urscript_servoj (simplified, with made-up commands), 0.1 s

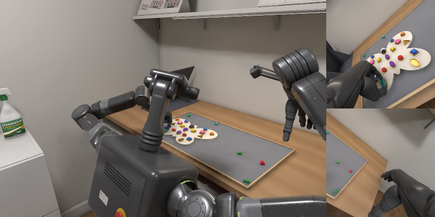R joints 150 60 -67 110 -81 112 -128, 436 -275 245, 0 0 -100, 100 0 0, 96, tips 15 -12 123, 21 106 124, 4 106 125, -13 107 122, -28 104 102. L joints 149 88 -101 133 83 -82 45, 449 330 37, 0 0 -100, -100 3 0, 13, tips 15 -27 124, 16 -65 125, 7 -44 64, -10 -41 58, -21 -41 52. Torso joints 70. Base. Camera -215 -515 561, 58 73 -36, 77 -63 -6
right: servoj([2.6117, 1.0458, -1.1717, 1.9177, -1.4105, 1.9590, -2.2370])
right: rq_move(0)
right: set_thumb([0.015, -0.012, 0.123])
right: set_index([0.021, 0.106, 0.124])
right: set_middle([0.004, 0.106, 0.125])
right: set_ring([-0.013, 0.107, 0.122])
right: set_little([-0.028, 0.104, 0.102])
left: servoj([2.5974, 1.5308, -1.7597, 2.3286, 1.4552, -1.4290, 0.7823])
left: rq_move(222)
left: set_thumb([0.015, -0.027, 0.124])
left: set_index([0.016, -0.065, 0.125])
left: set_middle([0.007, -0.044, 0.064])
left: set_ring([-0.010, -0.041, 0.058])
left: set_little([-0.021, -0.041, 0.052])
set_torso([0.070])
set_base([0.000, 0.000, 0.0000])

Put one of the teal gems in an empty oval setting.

left: servoj([2.5882, 1.5392, -1.7645, 2.3362, 1.4445, -1.4201, 0.7830])
left: rq_move(255)
left: set_thumb([0.016, -0.033, 0.123])
left: set_index([0.016, -0.058, 0.123])
left: set_ring([-0.010, -0.042, 0.058])
